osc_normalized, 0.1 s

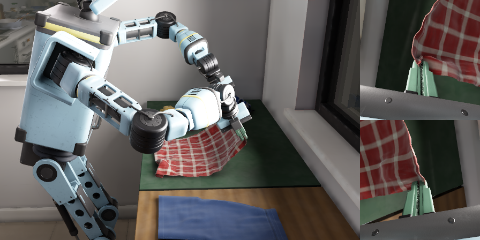R 600 -195 955, 47 27 -84, 88 -1 48, 2. L 609 90 958, 47 -29 -84, -87 1 -49, 2. Base. Camera 301 -1441 1533, 6 92 -38, 100 -6 0

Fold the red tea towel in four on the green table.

[0.077, 0.000, -0.069, -0.023, -0.045, -0.017, 1.00, 0.079, -0.003, -0.070, 0.021, -0.049, 0.007, 0.98, 0.000, 0.000, 0.000]
